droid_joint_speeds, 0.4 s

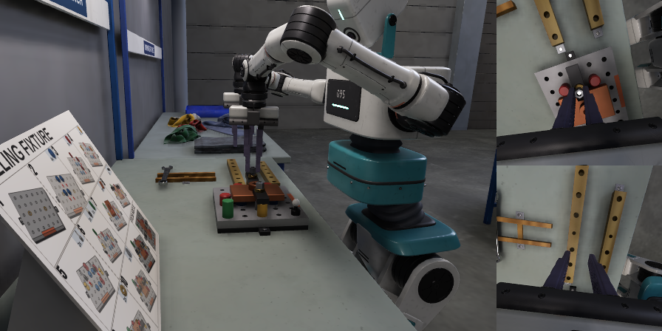R joints 97 71 -79 124 -78 103 -32, 352 -304 128, 0 0 -100, -100 7 0, 39. L joints 117 3 -105 96 -64 76 162, 368 -54 108, 0 0 -100, -97 24 0, 16. Torso joints 331. Base. Camera 575 950 372, -18 -95 -25, -98 19 2

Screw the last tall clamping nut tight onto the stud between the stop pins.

[0.00, 0.00, 0.00, 0.00, 0.00, 0.00, 0.00, 0.69, -0.07, 0.01, 0.06, 0.00, -0.07, 0.05, -0.49, 1.00, 0.000, 0.000, 0.000, 0.000]
